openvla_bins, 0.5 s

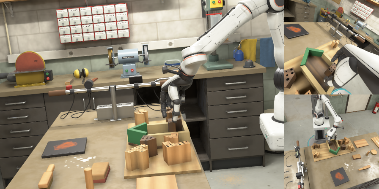R 114 88 1633, -5 99 15, -37 -16 91, 47, tips 21 20 177, 21 113 178, 9 62 105, -14 57 93, -30 55 83. Base. Camera 584, -9 -97 -22

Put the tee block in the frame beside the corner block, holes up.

113 136 102 124 42 87 88 128 128 128 128 128 128 128 128 128 128 128 128 128 128 129 128 128 128
